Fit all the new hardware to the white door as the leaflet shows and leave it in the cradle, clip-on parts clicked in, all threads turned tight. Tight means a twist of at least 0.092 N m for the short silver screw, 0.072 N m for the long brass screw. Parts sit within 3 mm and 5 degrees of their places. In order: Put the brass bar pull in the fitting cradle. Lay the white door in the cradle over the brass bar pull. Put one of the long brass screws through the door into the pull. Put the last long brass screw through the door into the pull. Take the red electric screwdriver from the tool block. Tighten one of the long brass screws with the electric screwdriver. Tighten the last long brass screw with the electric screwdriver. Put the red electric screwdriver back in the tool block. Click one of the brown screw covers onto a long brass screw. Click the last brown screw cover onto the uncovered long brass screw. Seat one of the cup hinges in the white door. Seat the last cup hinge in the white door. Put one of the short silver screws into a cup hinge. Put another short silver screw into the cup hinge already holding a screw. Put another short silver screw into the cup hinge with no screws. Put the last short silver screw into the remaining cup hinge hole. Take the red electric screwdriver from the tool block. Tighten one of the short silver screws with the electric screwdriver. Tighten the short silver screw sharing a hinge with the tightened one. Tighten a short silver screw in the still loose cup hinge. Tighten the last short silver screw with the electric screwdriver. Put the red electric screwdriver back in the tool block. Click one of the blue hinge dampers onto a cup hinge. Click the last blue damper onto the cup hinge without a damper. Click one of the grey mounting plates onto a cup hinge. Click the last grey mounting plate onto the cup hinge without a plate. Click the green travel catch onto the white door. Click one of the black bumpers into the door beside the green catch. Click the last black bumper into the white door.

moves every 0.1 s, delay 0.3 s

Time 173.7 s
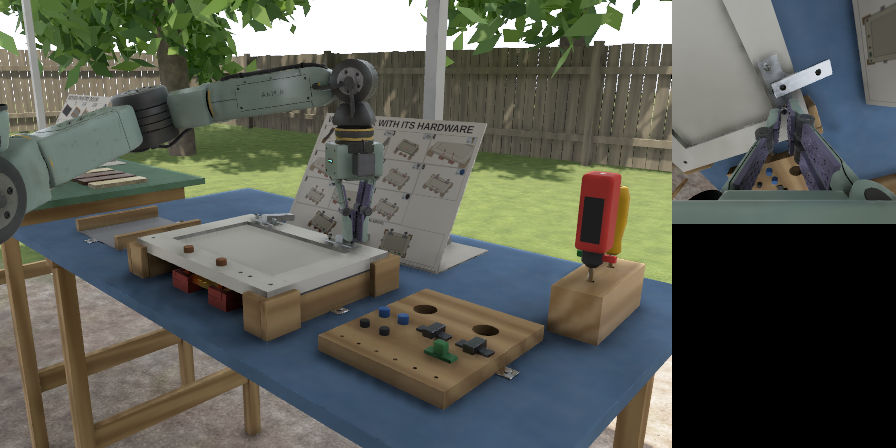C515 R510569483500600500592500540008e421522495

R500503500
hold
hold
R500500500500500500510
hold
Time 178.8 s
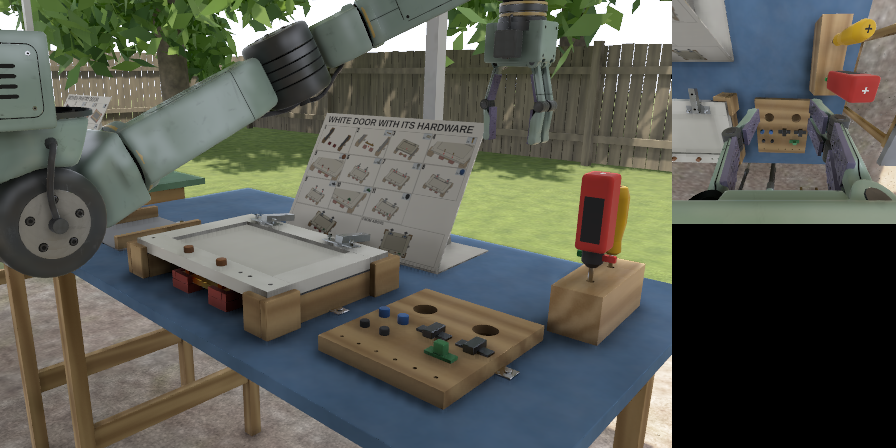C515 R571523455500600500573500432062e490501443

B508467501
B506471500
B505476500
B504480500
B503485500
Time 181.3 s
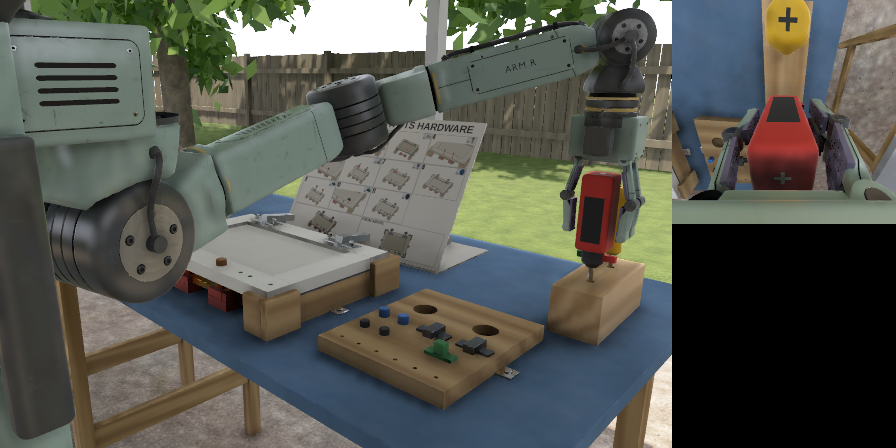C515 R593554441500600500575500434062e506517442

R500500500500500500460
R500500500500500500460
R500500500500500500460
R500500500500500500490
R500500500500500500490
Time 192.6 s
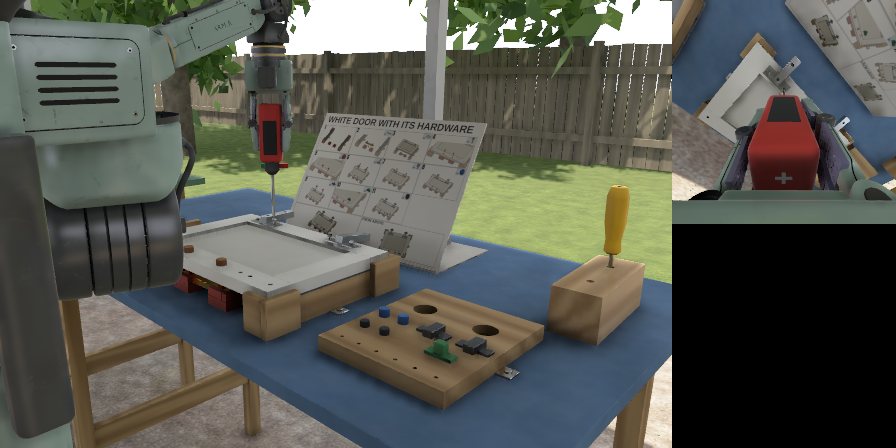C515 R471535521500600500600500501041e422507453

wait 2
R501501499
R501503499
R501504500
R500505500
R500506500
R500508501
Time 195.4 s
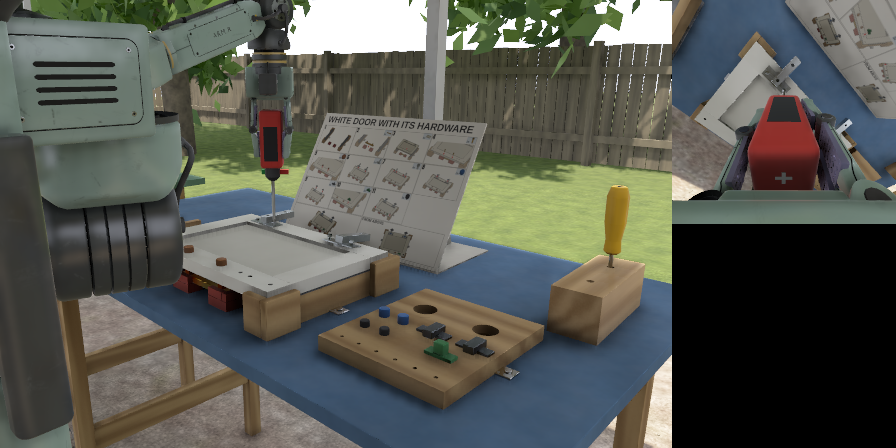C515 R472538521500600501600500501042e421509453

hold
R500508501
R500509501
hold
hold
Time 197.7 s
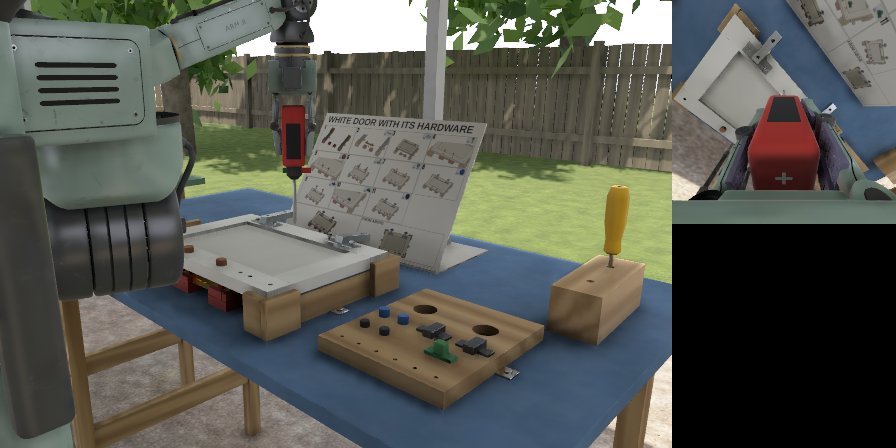C515 R486535506500600501600500504041e422507453

R516502484e505500501
R508501492499501499500e502501501
hold
hold
R500500500
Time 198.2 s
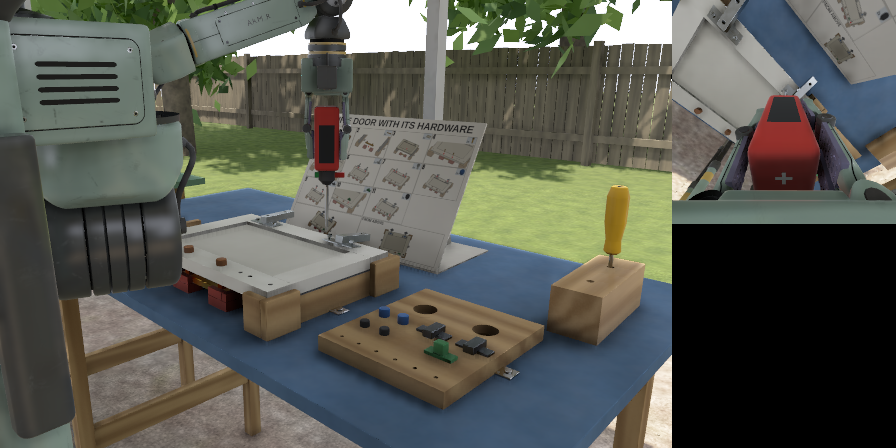C515 R499535494500600500600500501041e425506454

hold
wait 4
R499500500
R499502500501499500500
R499504500
R500505500
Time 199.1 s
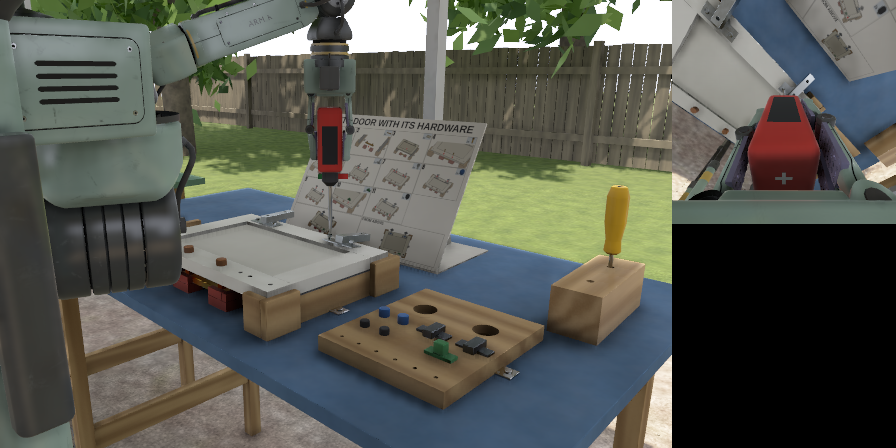C515 R499535494500600500600500501041e425506454

R500506501
R500507501
R500508501
hold
hold
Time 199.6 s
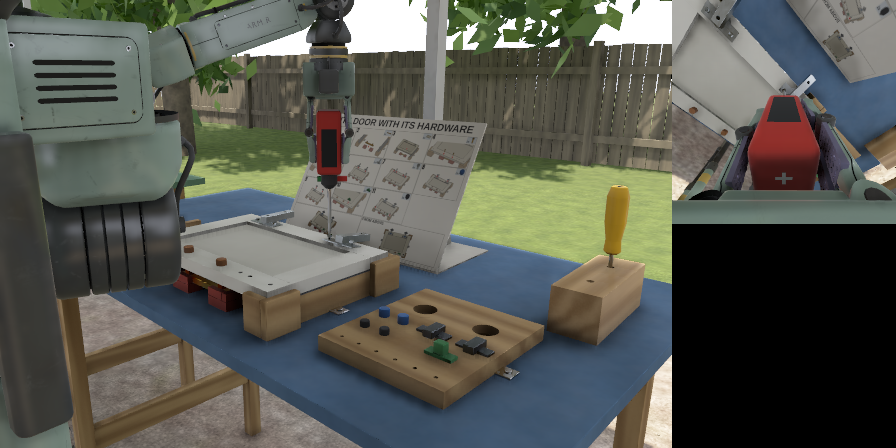C515 R499536493501600501600499502041e424507454

R500508501
R500508501
R500508501
R501508501
R501508501
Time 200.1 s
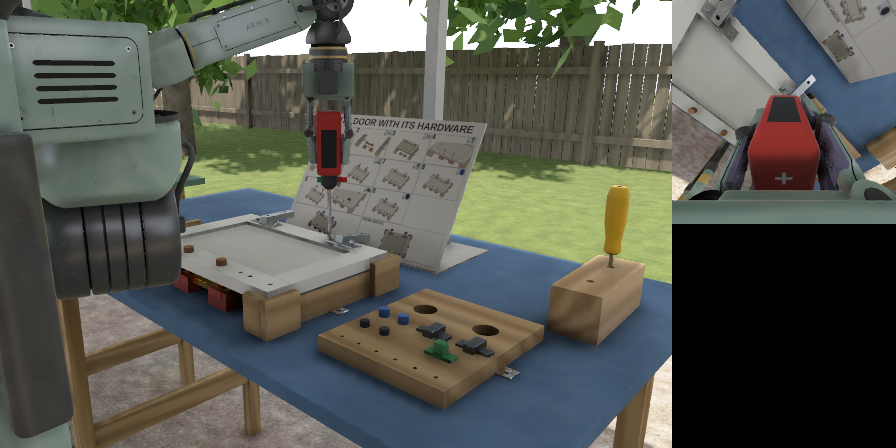C515 R499536493501600501600499502042e424507454

R500508501
R500508501
hold
R501508501
hold
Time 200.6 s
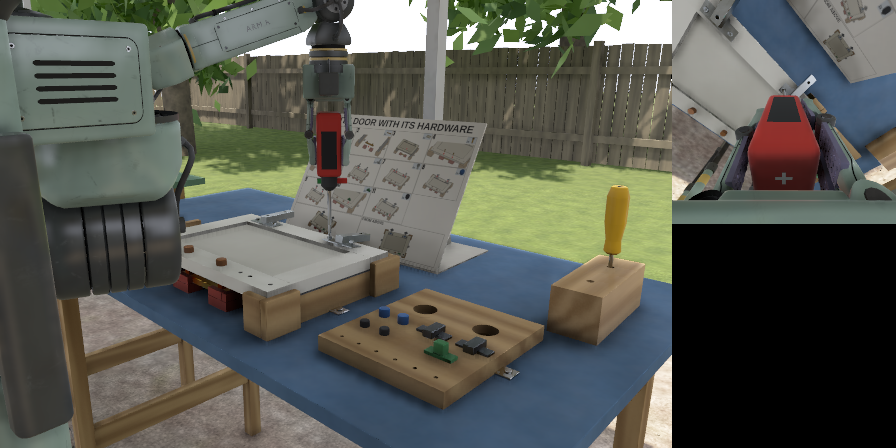C515 R499537493501600501600499502041e424508454

R500508501
R500508501
R500508501
hold
R501508501
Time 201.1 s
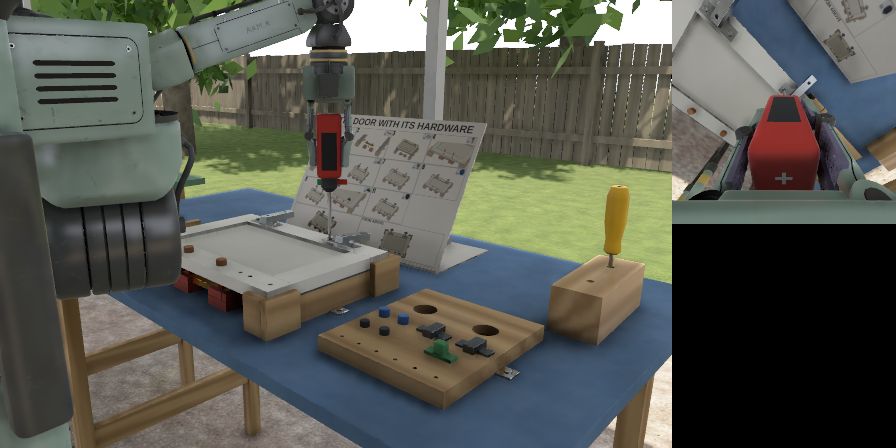C515 R499537493501600501600499502041e424508454

R500508501
R500508501
R500508501
R501508501
hold
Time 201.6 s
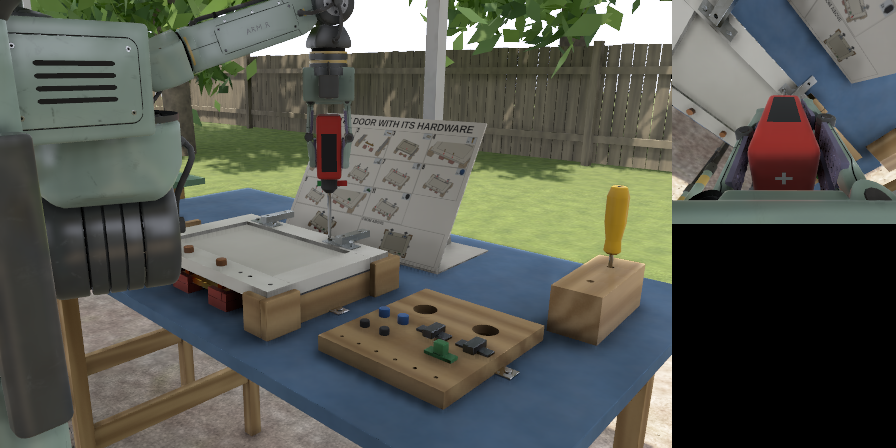C515 R499538493501600501600499502042e423508454

hold
hold
R500509501
hold
hold
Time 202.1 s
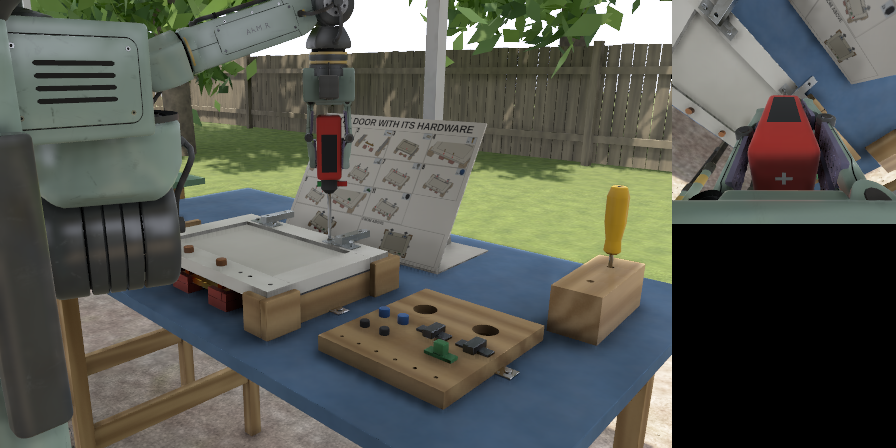C515 R499538493501600501600499503042e424508454

hold
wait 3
R501501501500499501500
R501493500500497501500
R504487497500498500500
R508482492
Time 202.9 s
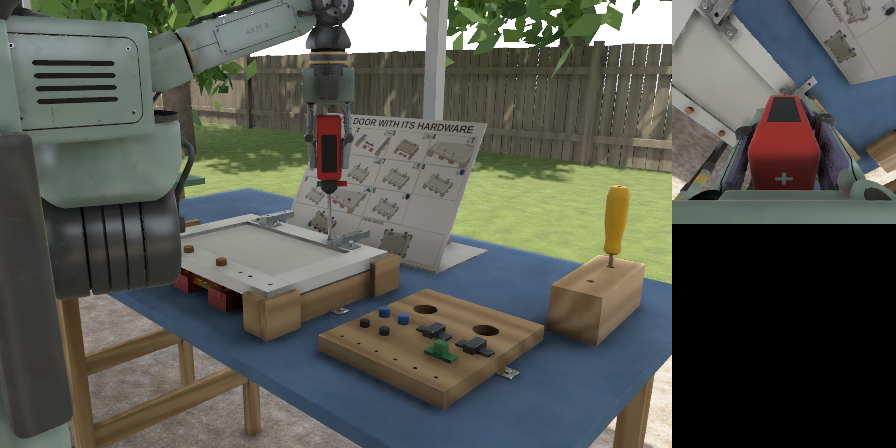C515 R499538493500600501600500505041e424508454

R514489484500502500500
R520497480500504500500e509495500
R519502482500503500500e508495500
R513502487500502500500
R506501493
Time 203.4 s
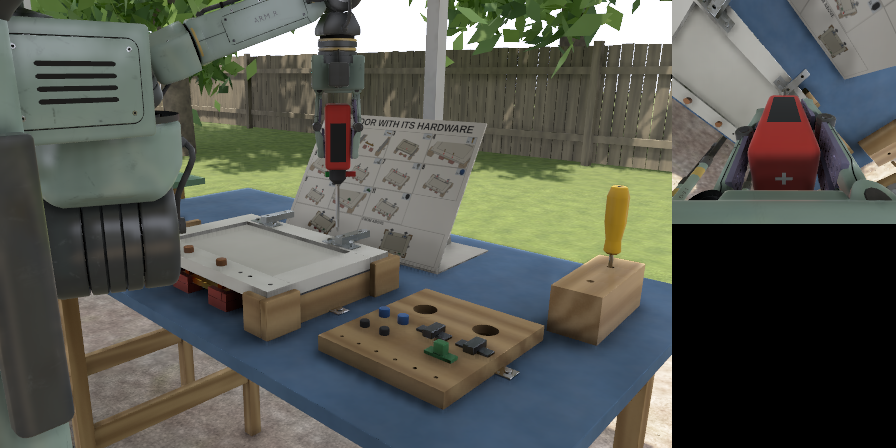C515 R505534488500600501600500503041e428505454

hold
hold
hold
hold
hold
hold
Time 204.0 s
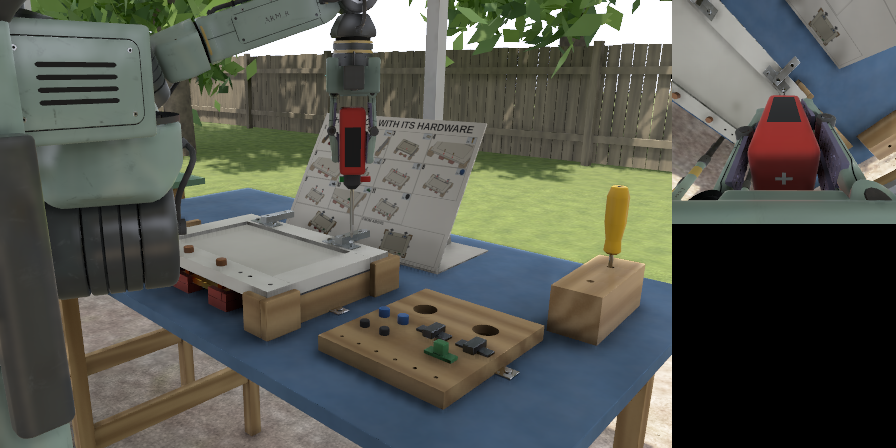C515 R509534484500600501600500502041e429505454

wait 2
R500501500
R500504500499500500500
R500506500
R500506500
R500507500
R500508500
hold
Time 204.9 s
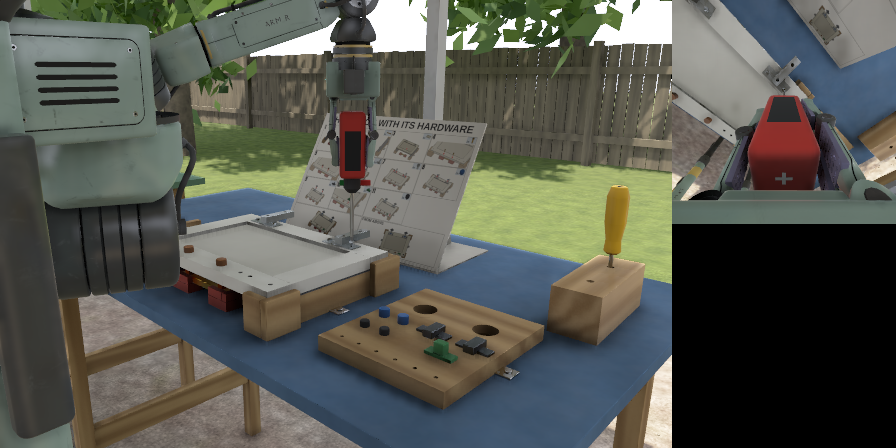C515 R509536484500600500600500502041e429506455

hold
hold
R500508500
R500508500
hold
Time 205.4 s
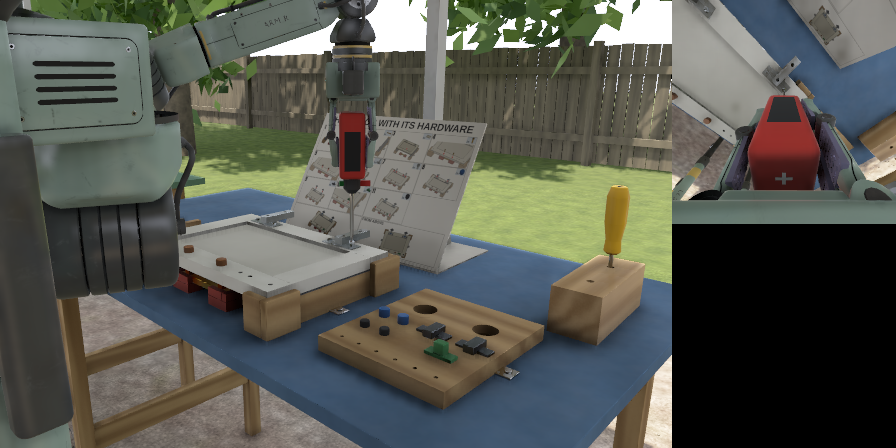C515 R509536484501600500600499502041e429506455

R500508501
hold
R500508500
hold
hold
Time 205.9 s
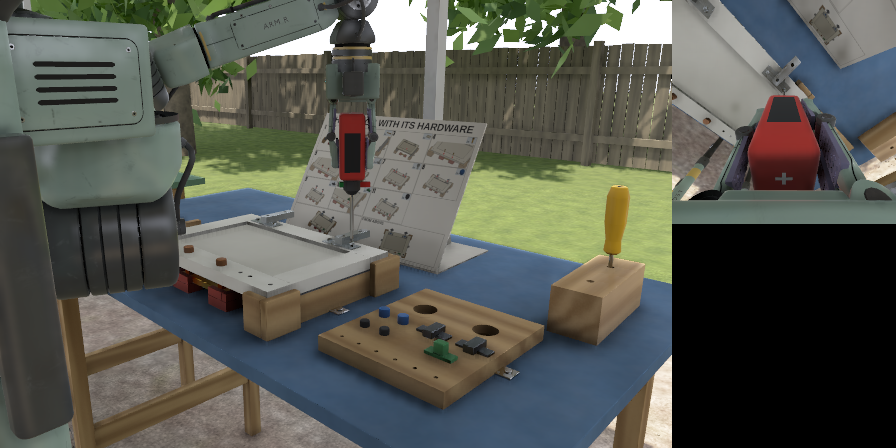C515 R509537484501600500600499502041e429507455

R500508501
hold
hold
R500508500
hold
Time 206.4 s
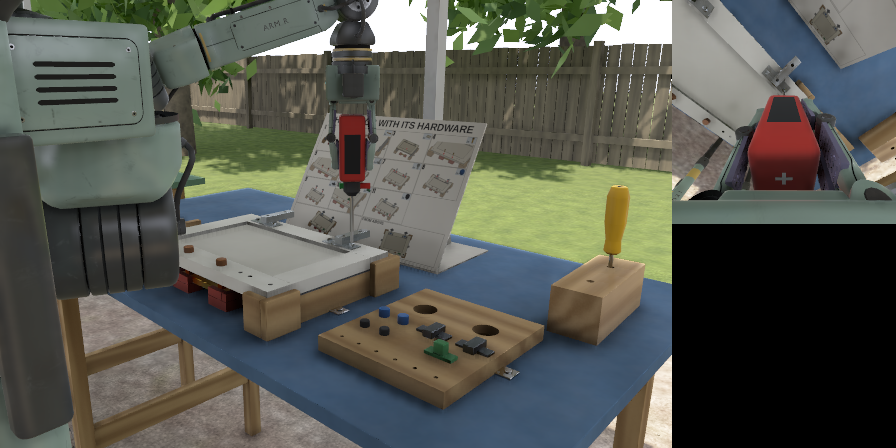C515 R509537484501600500600499502041e429507455

hold
R500508501
hold
hold
R500508500
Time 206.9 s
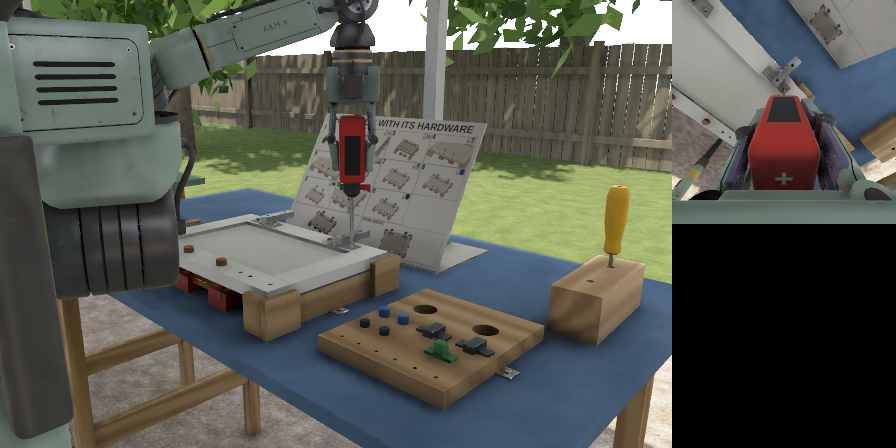C515 R509538484501600501600499502041e428507455

hold
R500508500
hold
hold
R500509501
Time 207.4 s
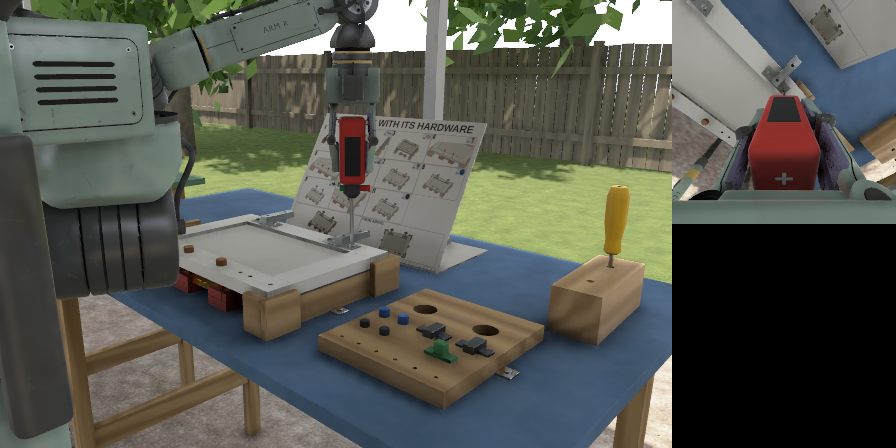C515 R509538484501600501600499502042e428508455

hold
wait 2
R500508500
hold
hold
R500500501499500500500
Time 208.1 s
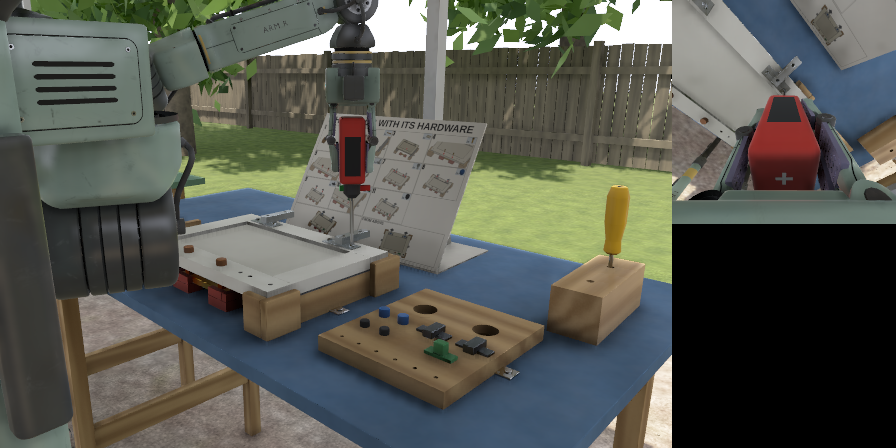C515 R509538484501600501600499503042e428508455

R502493500499498500500
R511489495499500500500
R522488487500504500500
R534494482501509500500e526493503
R544498478501512500500e534493503
R548498475500513500500e540495503
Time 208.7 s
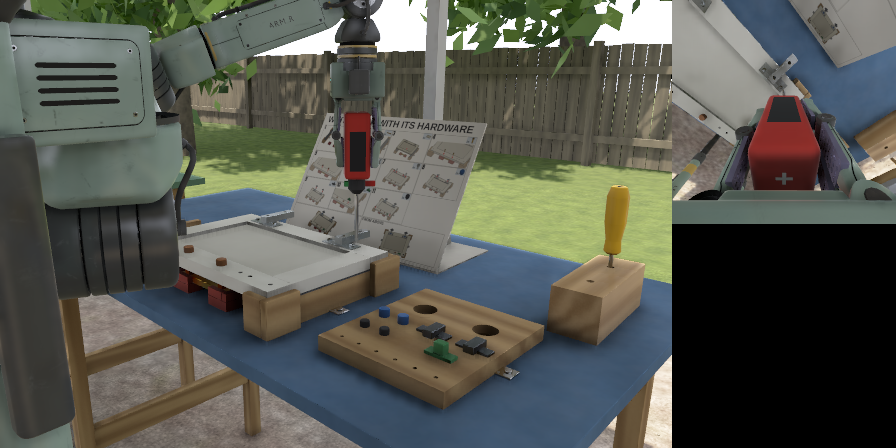C515 R515535481500600500600500501041e433506456

R548498474500513500500e542497501
R548498475500513499500e542498499
R548498475500513499500e544498497
R548498475500513499500e545498495
R548498475501513499500e545499492
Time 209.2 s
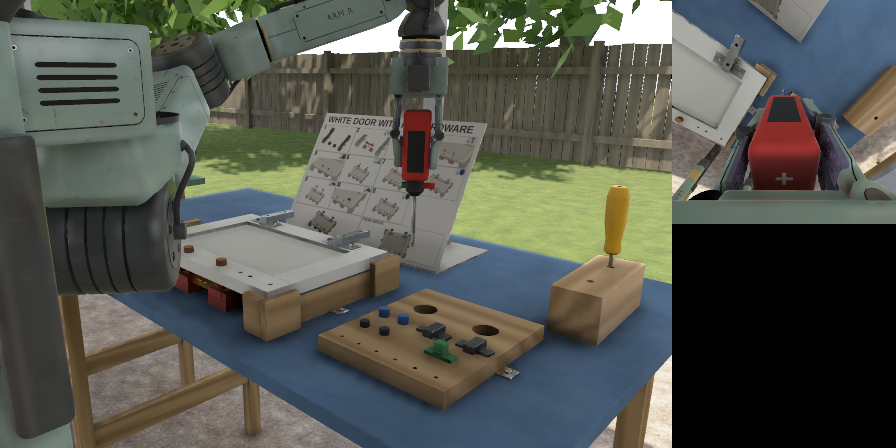C515 R539534469500600500598500478041e455504457

R549498474501513499500e547499488
R549498475500513500500e547499484
R548498475500513499500e547500482
R547498475500513499500e546500478
R547499476501513499500e546501474
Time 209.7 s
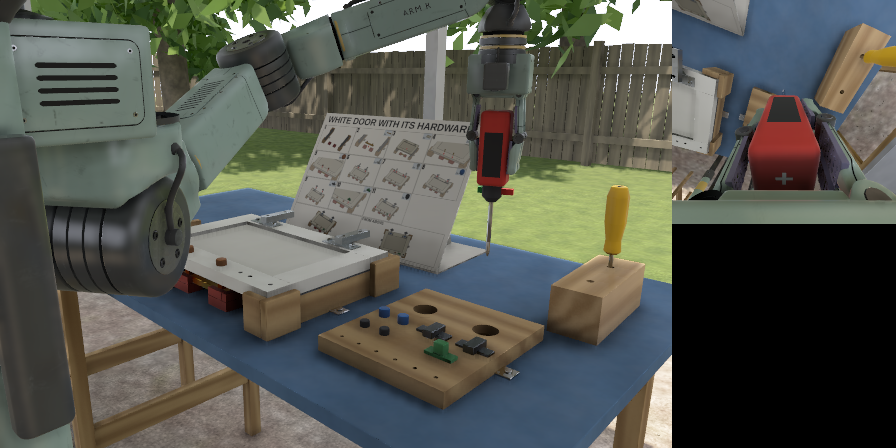C515 R566534455499600499589500455041e481503451

R545499477501512499500e545501471
R534501482501509499500e534502477
R523502488500507499500e523502483
R511501495
R503500499
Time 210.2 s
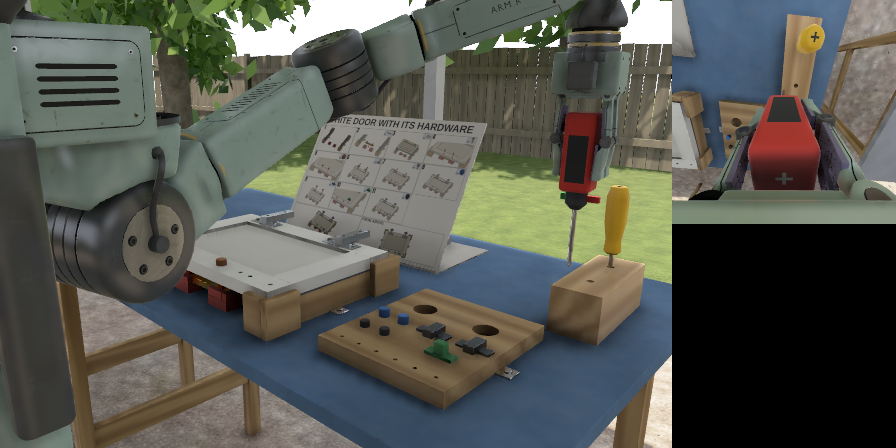C515 R590534442500600499577500436041e505504437

hold
hold
hold
R500499500
hold
